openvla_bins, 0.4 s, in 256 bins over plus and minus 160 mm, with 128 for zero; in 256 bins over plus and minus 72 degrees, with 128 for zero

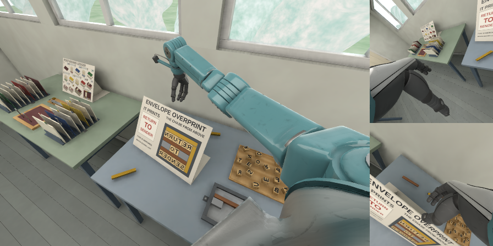R -37 -114 693, -25 90 36, 54 -18 82, 32, tips 15 23 124, 23 70 125, 6 71 125. L -468 184 271, 0 74 68, 54 57 -62, 96, tips 15 12 123, 21 -106 124, 4 -106 125. Base. Head -33 43. Camera 699, 0 -74 -68

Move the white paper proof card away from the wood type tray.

125 138 131 128 128 129 86 128 128 128 128 128 128 128 128 128 128 128 128 128 128 128 255 128 128 128 128 128 128 128 128 128 128 128 128 128 128
